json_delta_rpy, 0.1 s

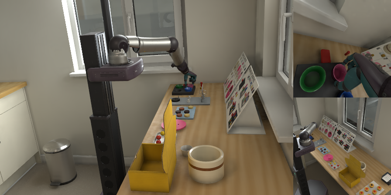R 345 653 41, 0 0 -100, 56 83 0, 37, tips 15 10 124, 15 80 125, 6 44 65, -10 42 58, -21 41 52. Base. Camera 692 -1524 719, -30 90 -32, 96 28 -10

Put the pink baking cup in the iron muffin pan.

{"arm": {"grip": 0.50, "thumb": {"thumb_x": -0.1, "thumb_y": -1.9, "thumb_z": 0.0}, "index": {"index_x": 0.0, "index_y": 2.8, "index_z": 0.0}, "middle": {"middle_x": 0.0, "middle_y": -0.5, "middle_z": 2.5}, "ring": {"ring_x": 0.0, "ring_y": -1.1, "ring_z": 1.6}, "little": {"little_x": -0.8, "little_y": -0.1, "little_z": 1.9}}}
